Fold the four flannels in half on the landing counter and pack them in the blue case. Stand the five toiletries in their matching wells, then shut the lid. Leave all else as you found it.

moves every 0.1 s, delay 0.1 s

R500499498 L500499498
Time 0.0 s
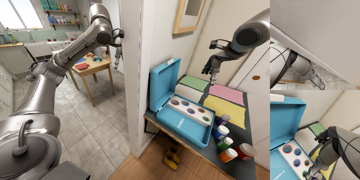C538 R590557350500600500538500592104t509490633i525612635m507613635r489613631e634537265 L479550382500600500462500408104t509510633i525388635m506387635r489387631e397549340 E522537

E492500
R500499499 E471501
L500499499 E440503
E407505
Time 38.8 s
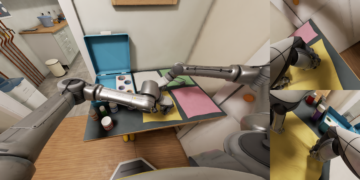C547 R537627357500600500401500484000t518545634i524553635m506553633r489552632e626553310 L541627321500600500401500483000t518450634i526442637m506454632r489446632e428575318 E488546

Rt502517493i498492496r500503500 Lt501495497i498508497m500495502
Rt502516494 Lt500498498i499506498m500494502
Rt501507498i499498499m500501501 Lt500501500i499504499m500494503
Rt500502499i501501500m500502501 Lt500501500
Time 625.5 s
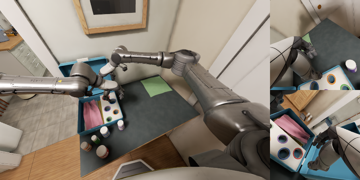C547 R451609376490597521409500459053t513517634i525586635m506585635r489586631e558556344 L469609336500600499409500460053t513484634i525414635m507414635r488414631e367544289 E488546

R536497517499501500500e520500498 L533497516
R536497518498501500500 L533497516501501500500
R536497518499502499500 L534497516e532500524
R536497518499502499500 L534497516500501499500
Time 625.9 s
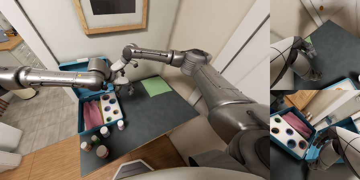C547 R467608383491598519408499461053t513517634i525586635m506585635r489586631e569555343 L483609344500600500408499461053t513484634i525414635m507414635r488414631e379545301 E488546

R536498517 L533497516500502499500
R535497518499501500500e514499496 L532497516
R535497518499502500500 L532497516501501500500
R534497518499502499500 L532498516
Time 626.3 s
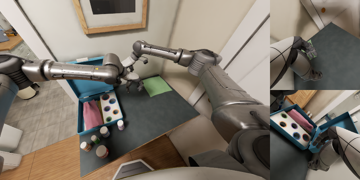C547 R482608392491598518407498463053t513517634i525586635m506585635r489586631e578555341 L498608351500600499407500463053t513484634i525414635m507414635r488414631e393545310 E488546

R534499518 L532498516501501500500
R534498519499501499500 L532498517501501499500
R534498519499502500500 L531498517501501499500
R532498518e501498500 L529498515
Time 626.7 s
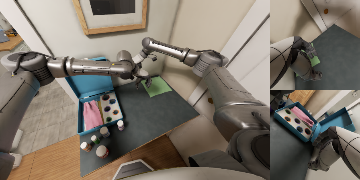C547 R498607401492598517406498465053t513517634i525586635m506585635r489586631e583555339 L512608359500600499407499464053t513484634i525414635m507414635r488414631e408546316 E488546

R529498516500501499500 L526498513501501500500
R522498512500501499500 L521498510e526500505
R515499508 L514499507
R508499504500501499500 L507499504
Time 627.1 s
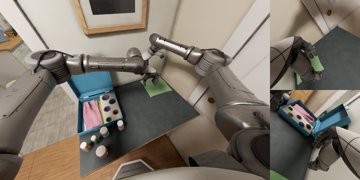C547 R511607408492598516406498467053t513517634i525586635m506585635r489586631e584554338 L524607366500600499406499466053t513484634i525414635m507414635r488414631e421545319 E488546

R502499500 L502499500
hold
R499498498
hold
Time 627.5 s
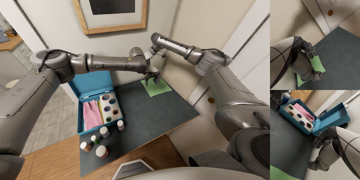C547 R513607409493598516406498467053t513517634i525586635m506585635r489586631e584554338 L527607367500600500406500466053t513484634i525414635m507414635r488414631e424546320 E488546

hold
hold
R498499498 L498499499
R497499498 L497499499
hold
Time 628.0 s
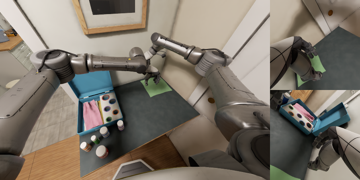C547 R513607410493598516405498467053t513517634i525586635m506585635r489586631e584554338 L526607367500600500406500466053t513484634i525414635m507414635r488414631e424546320 E488546

hold
hold
hold
R500502498e495505502 L499502498e502505501
R499509498e495511502 L499509498e501512501
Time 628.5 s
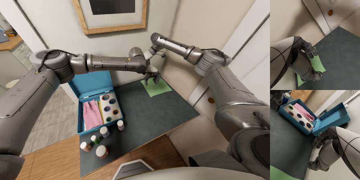C547 R513607410493598516405498467053t513517634i525586635m506585635r489586631e584554338 L526607367500600500406500466053t513484634i525414635m507414635r488414631e424546320 E488546

R499517498e494519502 L499517498e502520500
R499523499e494523502 L499523499e502524500
R499524498e495524502 L499524499e502525500
R499522498e495524502 L499522498e502525500
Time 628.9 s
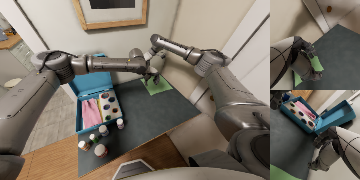C547 R513609410493599516406498467053t513517634i525586635m506585635r489586631e584554338 L526609367500600500406500466053t513484634i525414635m507414635r488414631e424545320 E488546

R500520498e495524502 L499520498e502524500
R499520498e495524502 L499521498e502524500
R499521498e494524502 L499521498e502525500
R499516498e495519502 L499516499e502520500
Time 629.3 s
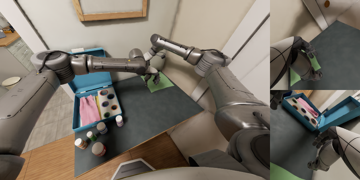C547 R513609410493598516406498467053t513517634i525586635m506585635r489586631e584554339 L526609367500600500406500466053t513484634i525414635m507414635r488414631e424545320 E488546

R499515498e495519502 L499515499e502519500
R500514498e495520502 L499514498e502520500
R499508499e494514502 L500508498
hold
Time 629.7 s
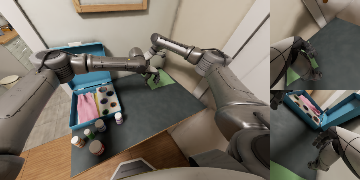C547 R513607409493598516405498467053t513517634i525586635m506585635r489586631e584553338 L526607367500600500406500466053t513484634i525414635m507414635r488414631e424545320 E488546

R499498498 L499499498
hold
hold
hold
B503497502
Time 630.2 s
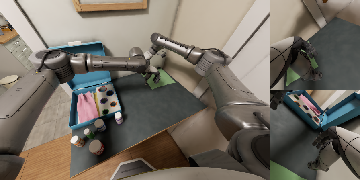C547 R513607410493598516405498467053t513517634i525586635m506585635r489586631e584554339 L526607367500600500406500466053t513484634i525414635m507414635r488414631e424545320 E488546

B511487507
B521475514
B527468519
B527469518
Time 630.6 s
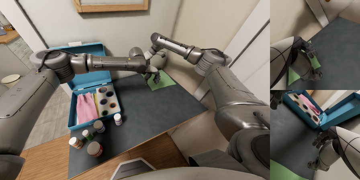C547 R513606411493598516405499467053t513517634i525586635m506585635r489586631e585554341 L527606368500600501406500466053t513484634i525414635m507414635r488414631e425546322 E488546

B520476513
B509489506
hold
hold
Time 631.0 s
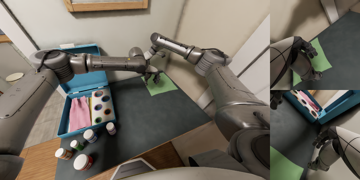C548 R512608408492599515406498467053t513517634i525586635m506585635r489586631e583554336 L525608366499600499406499466053t513484634i525414635m507414635r488414631e422545317 E488546

hold
hold
hold
hold
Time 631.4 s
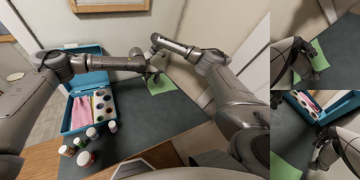C547 R513607410493598516406499467053t513517634i525586635m506585635r489586631e584554339 L526607368500600500406500466053t513484634i525414635m507414635r488414631e424546321 E488546

hold
hold
hold
R503502501 L502502501
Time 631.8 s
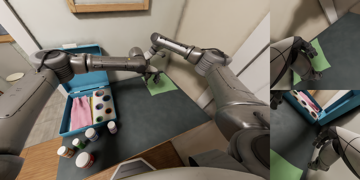C547 R513607410493598516406498467053t513517634i525586635m506585635r489586631e584554339 L526607367500600500406500466053t513484634i525414635m507414635r488414631e424545320 E488546

R507505504 L506505504
R510508507 L509507506500501500500
R512510508499501501500 L511509506
R514513509 L512513507501502499500
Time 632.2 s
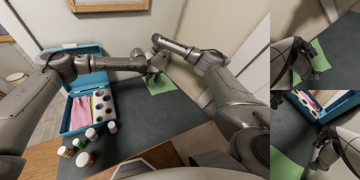C547 R515609412493598516405498467053t513517634i525586635m506585635r489586631e583555339 L529609369500600499406500466053t513484634i525414635m507414635r488414631e427547320 E488546

R515516510 L513516508501502499500
R514518510500501500500 L512518508501502499500
R512519508 L510519507
R510519506500501500500 L508519505501502500500
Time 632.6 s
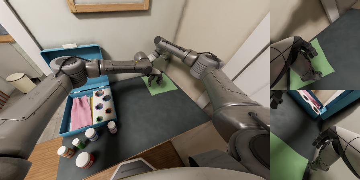C547 R522616417491599514405496469053t513517634i525586635m506585635r489586631e580559339 L534616373501600500405501469053t513484634i525414635m507414635r488414631e435553321 E488546

R508519504 L506519503
R505520503499500500500 L505520502500501499500
R503520502 L503521501500501499500e513514498
R501519500 L502521500
